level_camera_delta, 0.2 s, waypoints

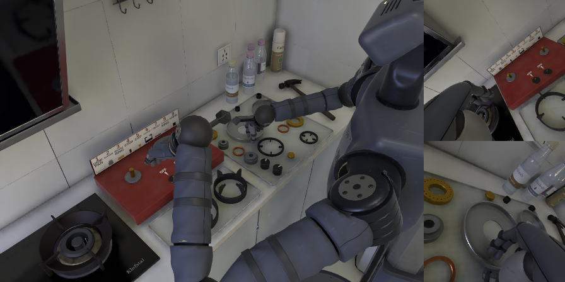R 136 994 1109, 1 100 0, -16 0 99, 22, tips 15 28 124, 24 65 125, 6 65 125, -10 40 66, -22 39 60. L -109 661 620, 0 100 0, 69 0 -72, 96, tips 15 12 123, 21 -106 124, 4 -106 125, -13 -107 122, -28 -104 102. Base. Camera 1026, -2 67 74, 100 3 0

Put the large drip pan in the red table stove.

R500511500499500501501t500500500i500500500m500500500r500500500l501500500 L500500500 B500500500
